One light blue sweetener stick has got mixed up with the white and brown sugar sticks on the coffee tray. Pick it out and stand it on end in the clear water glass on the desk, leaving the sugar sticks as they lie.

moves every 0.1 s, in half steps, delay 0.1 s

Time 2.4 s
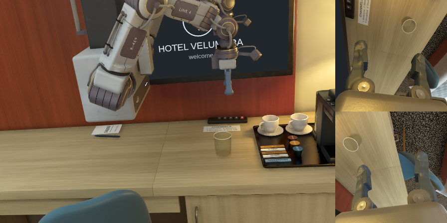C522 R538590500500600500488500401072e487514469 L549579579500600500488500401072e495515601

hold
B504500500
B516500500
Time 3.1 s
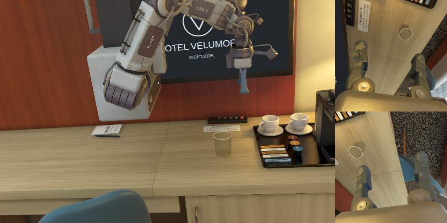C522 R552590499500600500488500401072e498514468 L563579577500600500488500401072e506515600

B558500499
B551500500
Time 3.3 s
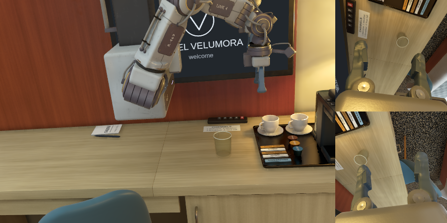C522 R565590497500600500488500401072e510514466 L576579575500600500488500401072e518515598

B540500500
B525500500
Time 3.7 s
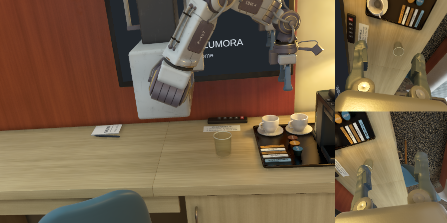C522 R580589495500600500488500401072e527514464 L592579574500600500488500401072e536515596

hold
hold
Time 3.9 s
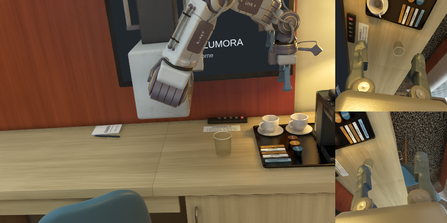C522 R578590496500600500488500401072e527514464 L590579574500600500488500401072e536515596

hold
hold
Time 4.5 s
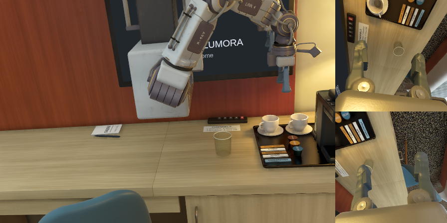C522 R579592497501600500488500401072e528514465 L590579574500600500488500401072e536515596

R496588564500500488460
R494600570499500487460
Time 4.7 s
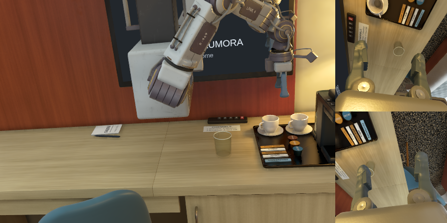C522 R579598501503600499488500401072e530516467 L590579574500600500488500401072e536515596

R495606573499500487500
R496610572499500487460
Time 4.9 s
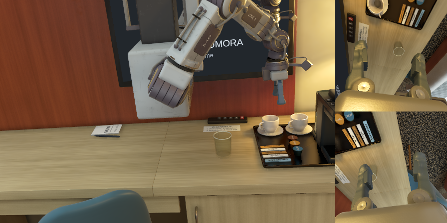C522 R578608509507600498488499401060e536521473 L590579574500600500488500401072e536515596

R497612570500500486462
R496614567500500486500e547572562
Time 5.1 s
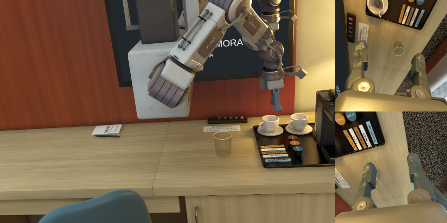C522 R578615513510599498488499401046e538523476 L590579574500600500488500401072e536515596

R496616564500500486500e553588554
R496618560502500487500e557604545
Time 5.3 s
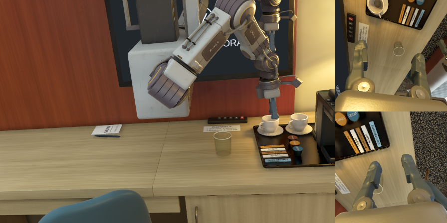C522 R578625518514599497488499401028e542528482 L590579574500600500488500401072e536515596

R497620555502500487500e554618538
R497622548500500486500e548630532
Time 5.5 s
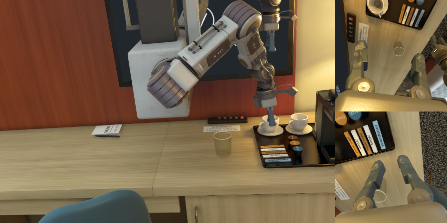C522 R578634523517599497488500401022e546536486 L590579574500600500488500401072e536515596

R497624544500500486500e543650521
R497624537500500486500e534662510
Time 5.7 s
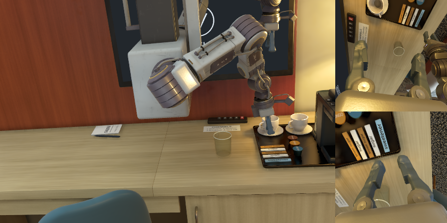C522 R577647528521598498488500401022e553553489 L590579574500600500488500401072e536515596

R498618525499500487500e520662506
R497608515498500489500e504640501
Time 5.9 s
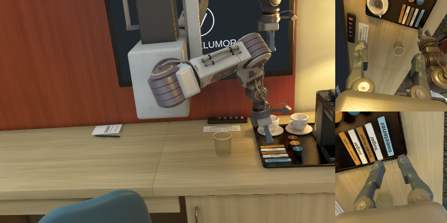C522 R577654531524597498488501401022e554559490 L590579574500600500488500401072e536515596

R498582506497500491500e495602504
R499558502e493568500
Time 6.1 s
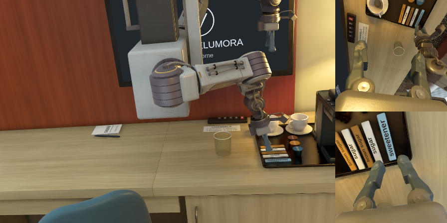C522 R577663532527596497488500401022e555572490 L590579574500600500488500401072e536515596

Re496538499
R501514498499500497500
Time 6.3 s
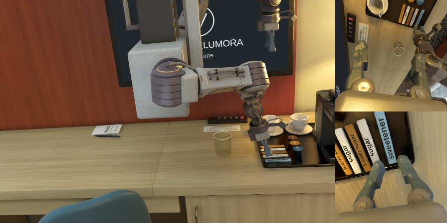C522 R577668532528596496488500401022e554580490 L590579574500600500488500401072e536515596

hold
hold
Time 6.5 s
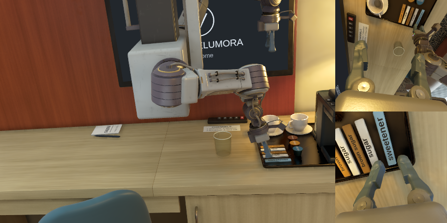C522 R577669532529596496488500401022e554581490 L590579574500600500488500401072e536515596

hold
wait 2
R497510501
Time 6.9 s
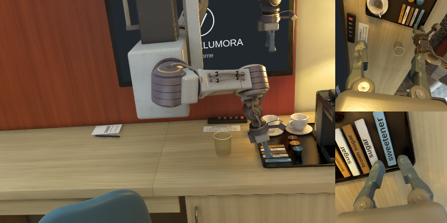C522 R577669532529596496488500401022e554581490 L590579574500600500488500401072e536515596

R497520501
R497532501500498500500e494530498
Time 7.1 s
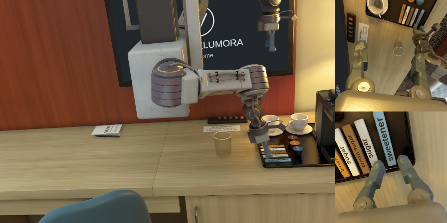C522 R577669532529596496488500401022e554581490 L590579574500600500488500401072e536515596

R500536500e492536497
R500532500
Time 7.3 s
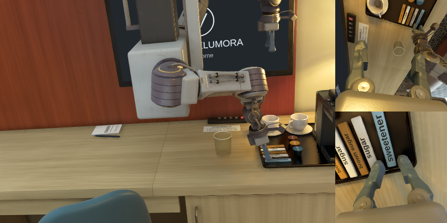C522 R577673532529596496488500401022e553585490 L590579574500600500488500401072e536515596

R500524500
R500512500501500498500
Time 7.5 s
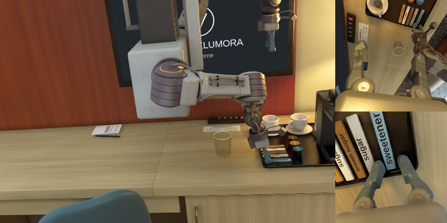C522 R577675532529596496489500401022e552587491 L590579574500600500488500401072e536515596

hold
hold
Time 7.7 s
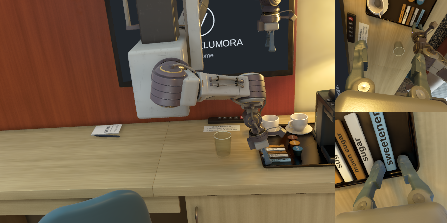C522 R577675532529595497489500401021e552587491 L590579574500600500488500401072e536515596

R500504500500500500490
R500504500500500500490
R500504500500500500490
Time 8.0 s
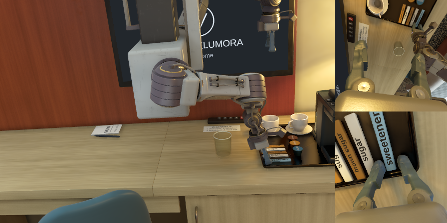C522 R577675532530595497489500401021e552587490 L590579574500600500488500401072e536515596

hold
R500502500502500501497
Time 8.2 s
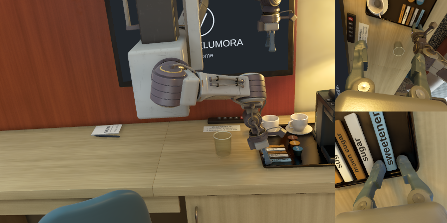C522 R577676532530595497489500401017e552587491 L590579574500600500488500401072e536515596

hold
R500502500500500500497
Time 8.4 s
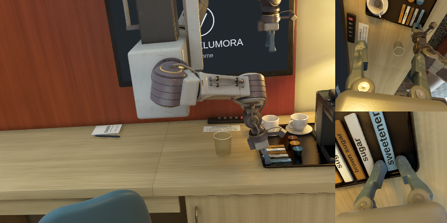C522 R577676532530595497489500401016e552587490 L590579574500600500488500401072e536515596

R500502500500500500500
hold
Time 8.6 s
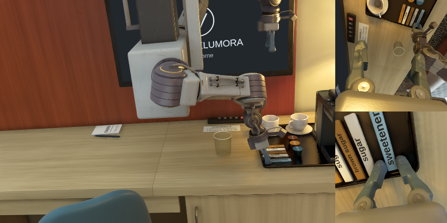C522 R577676532529596497489500401016e553587490 L590579574500600500488500401072e536515596

hold
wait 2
R500488500e504502491
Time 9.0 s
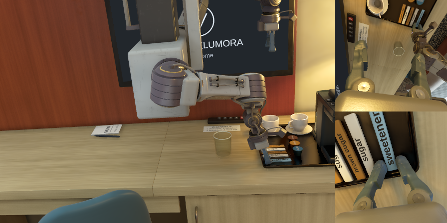C522 R577676532529596497489500401016e552587490 L590579574500600500488500401072e536515596

R500474500501502503500e507496486
R496450502505504511500e515484474
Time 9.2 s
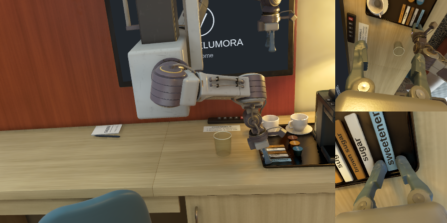C522 R577675532529596497489500401016e553587490 L590579574500600500488500401072e536515596

R493430503508510520500
R486418507512514529500
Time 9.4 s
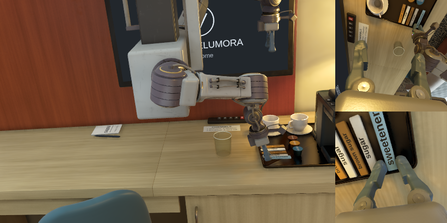C522 R576671532527596498487501401016e554586488 L590579574500600500488500401072e536515596

R479412510514516538500
R470412516516518542500e514450478
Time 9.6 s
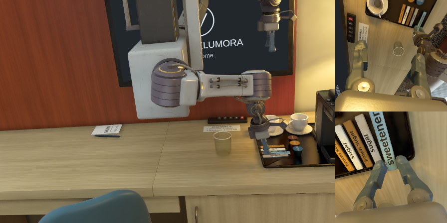C522 R575664533519598500483504402016e555583486 L590579574500600500488500401072e536515596

R462414521516518542500e511448483
R454418527516518542500e508442491
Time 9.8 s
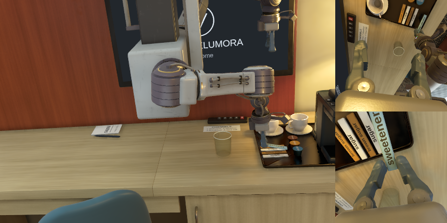C522 R573657534507600504478506403016e557579483 L590579574500600500488500401072e536515596

R444424530516518542500e508446491
R437430533516518544500e505464489
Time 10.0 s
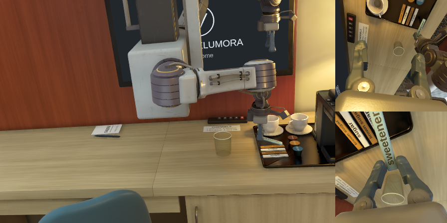C522 R569650536497600509472507404016e557575482 L590579574500600500488500401072e536515596

R433436537516518544500e502472489
R429444539516518544500e505486489
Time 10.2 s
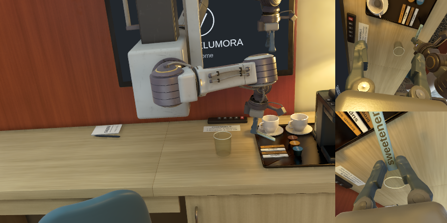C522 R564644539486598514466508406016e558571481 L590579574500600500488500401072e536515596

R424448543517516543500
R420456545517518543500
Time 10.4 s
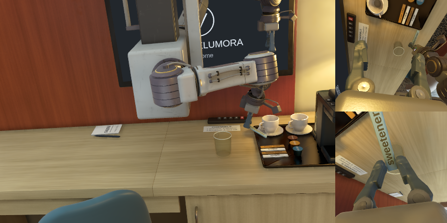C522 R559640542475595519461508408016e558569481 L590579574500600500488500401072e536515596

R419462547517518543500
R418470549516518544500
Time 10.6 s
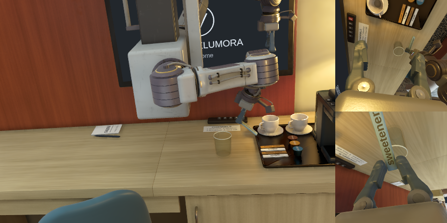C522 R552636546466591525455508411016e558570480 L590579574500600500488500401072e536515596

R415476549516518544500
R416482548516518542500
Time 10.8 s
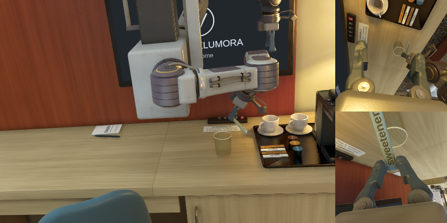C522 R545634550456585531450506414016e558573479 L590579574500600500488500401072e536515596

R420486545515516539500
R434492538512514532500
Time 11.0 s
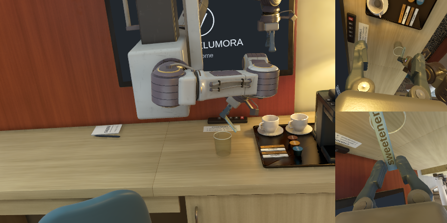C522 R537632555447576538444503417016e558580478 L590579574500600500488500401072e536515596

R451496530510510525500
R472500517
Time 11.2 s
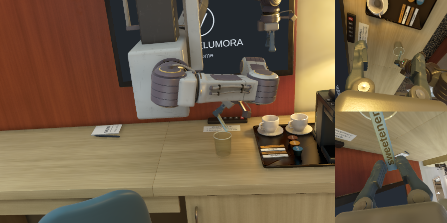C522 R533632557444571541442501419016e558582478 L590579574500600500488500401072e536515596

hold
hold
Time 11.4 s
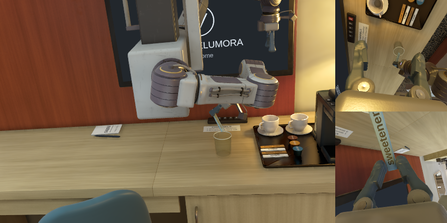C522 R531632558441568543441500420016e557584478 L590579574500600500488500401072e536515596

R500500500502500501500
hold
hold
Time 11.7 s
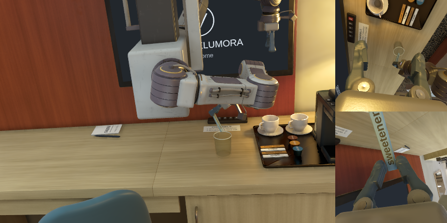C522 R531632558441568544440500420016e557585478 L590579574500600500488500401072e536515596

R505510496502500504500
R510522492504502508500
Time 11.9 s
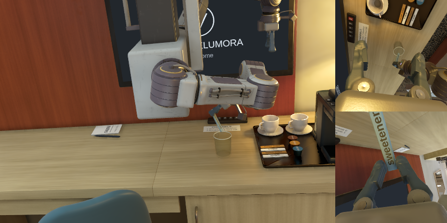C522 R531632558441568544440500420016e557585478 L590579574500600500488500401072e536515596

R515548488507502514500
R518570488511502519500
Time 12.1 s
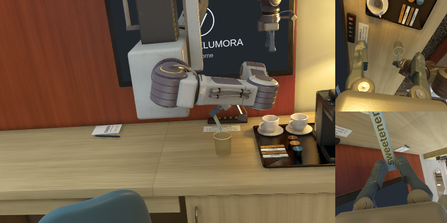C522 R531634558439565545440500420016e557587476 L590579574500600500488500401072e536515596

R519586489513502523500
R519592489515502522500
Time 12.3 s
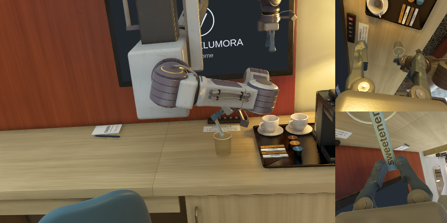C522 R533638557437562547440499420016e556589476 L590579574500600500488500401072e536515596

R514580493511500517500
R508564496
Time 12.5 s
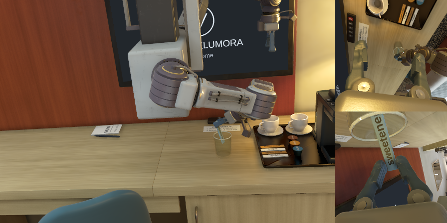C522 R534645556433555549440498420016e555593477 L590579574500600500488500401072e536515596

R503542499
R500526500500500500510
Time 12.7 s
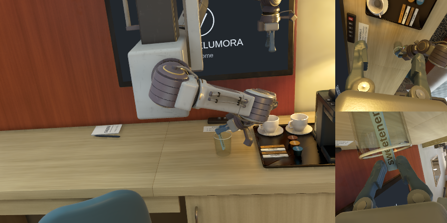C522 R535652556430551551440498420016e553596479 L590579574500600500488500401072e536515596

R500514500498502499505
hold
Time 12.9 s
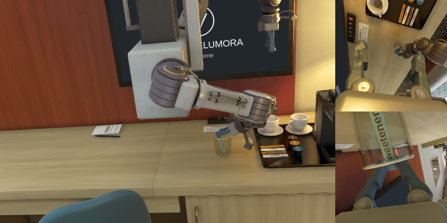C522 R535654556430551550440498420016e552597480 L590579574500600500488500401072e536515596

hold
R500500500501500498500
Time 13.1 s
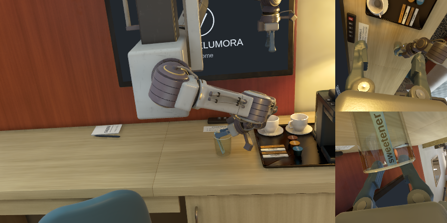C522 R535655556431551551440497420025e552597480 L590579574500600500488500401072e536515596

R500500500
hold
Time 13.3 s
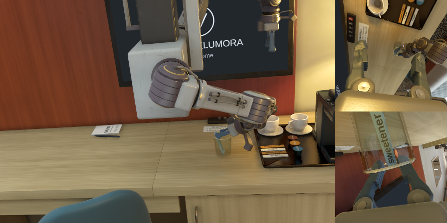C522 R535655556431552551440498420021e552597480 L590579574500600500488500401072e536515596

hold
R501488498
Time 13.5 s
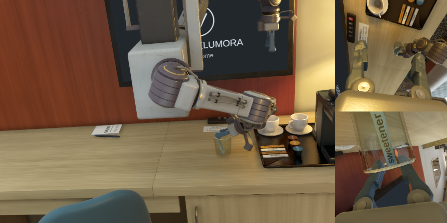C522 R535655556431552551440498420021e552597480 L590579574500600500488500401072e536515596

R505472496
R514446490
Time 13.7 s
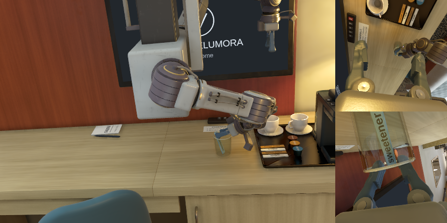C522 R535654555431552551440498420021e552597479 L590579574500600500488500401072e536515596

R524424482499500502540e517470471
R534408474499500502540
